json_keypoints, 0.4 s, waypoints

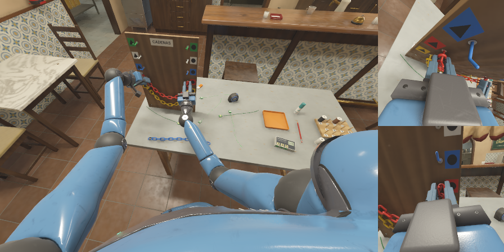R 739 -152 267, 94 -25 24, -28 -95 13, 20. L 831 77 257, 59 -51 -63, -19 -84 51, 20. Base. Camera 101 -16 782, 56 -13 -82, -22 -98 0
{"right": {"points": [626.7, -122.5, 238.6, 745.0, -133.6, 264.6, 733.7, -171.4, 269.6]}, "left": {"points": [760.5, 137.7, 332.4, 827.5, 59.9, 267.2, 835.1, 93.4, 247.1]}, "base": [0.0, 0.0, 0.000]}

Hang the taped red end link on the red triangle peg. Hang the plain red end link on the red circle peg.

{"right": {"points": [627.0, -122.6, 239.1, 748.2, -124.1, 263.8, 731.1, -180.9, 271.5]}, "left": {"points": [760.9, 137.6, 332.1, 826.0, 51.4, 271.8, 837.3, 101.7, 241.6]}}
